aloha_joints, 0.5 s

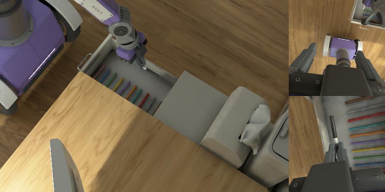R joints -19 78 -12 70 -27 19 41, 604 17 100, 34 8 -94, 0 -100 -9, 9. L joints -23 18 -13 105 -18 62 20, 422 149 416, 0 0 -100, 0 -100 0, 94. Torso joints 166. Camera 897 -619 1446, -15 37 -92, 84 54 8
[-0.399, 0.318, -0.221, 1.838, -0.313, 1.080, 0.346, 1.00, -0.339, 1.366, -0.202, 1.225, -0.473, 0.332, 0.707, 0.10, 0.166]

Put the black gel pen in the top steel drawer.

[-0.398, 0.319, -0.221, 1.836, -0.312, 1.081, 0.346, 1.00, -0.310, 1.446, -0.190, 1.123, -0.471, 0.347, 0.691, 0.00, 0.166]
